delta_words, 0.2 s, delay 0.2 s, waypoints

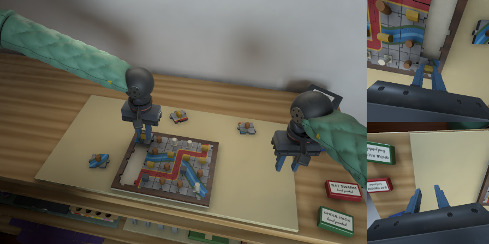R 295 637 476, 0 100 0, -100 0 1, 34. L -116 683 630, 0 100 0, -98 0 21, 19. Camera 733, 1 70 71, 100 -2 0

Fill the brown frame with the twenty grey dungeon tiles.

R right 0 ccw 1 L down 2 close 19
